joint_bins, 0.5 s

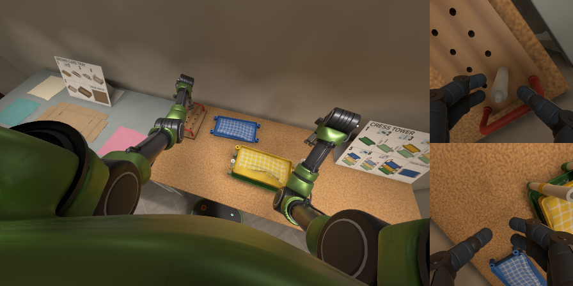R joints 16 14 118 -9 -93 -170, 536 -371 251, 0 0 -100, -86 50 0, 21, tips 0 -20 145, 12 18 146, -12 18 147. L joints 9 43 46 -21 -59 -142, 739 347 99, -7 -5 -100, 76 65 -8, 37, tips 0 28 145, 12 -27 146, -12 -27 146. Torso joints 734. Base. Camera 98 14 870, 45 10 -89, 22 -97 0

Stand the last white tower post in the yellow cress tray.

128 128 128 128 128 128 42 128 128 128 128 128 128 128 128 128 128 129 124 127 131 130 73 128 126 128 128 130 128 128 130 128 128 128 128 128
